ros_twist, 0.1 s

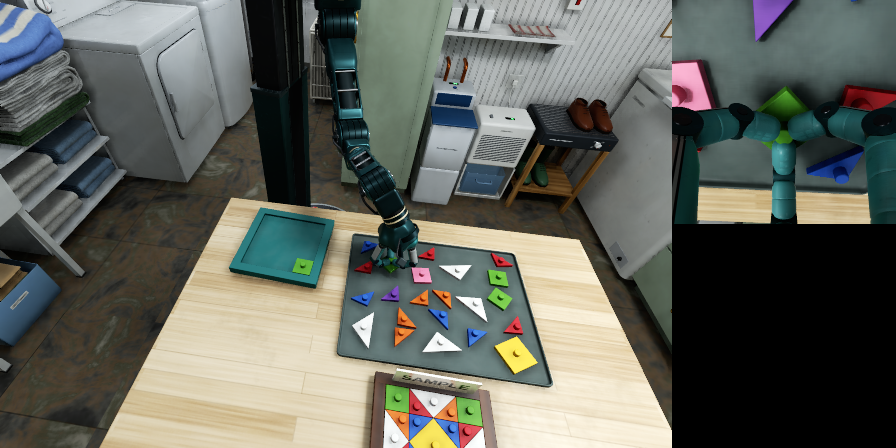R 415 -488 28, 0 0 -100, -97 25 0, 8, tips 0 -12 136, 11 6 136, -11 6 137. Base. Camera 428 -1043 732, -20 66 -73, 94 33 4

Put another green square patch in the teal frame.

twist: {linear: {x: -0.141, y: -0.005, z: 0.161}, angular: {x: -0.03, y: -0.02, z: -0.48}}
gripper: {position: 0.000}
thumb: {thumb_x: 0.000, thumb_y: 0.000, thumb_z: 0.000}
index: {index_x: 0.000, index_y: 0.000, index_z: 0.000}
middle: {middle_x: 0.000, middle_y: 0.000, middle_z: 0.000}
cmd_vel: {linear: {x: 0.000, y: 0.000}, angular: {z: 0.00}}
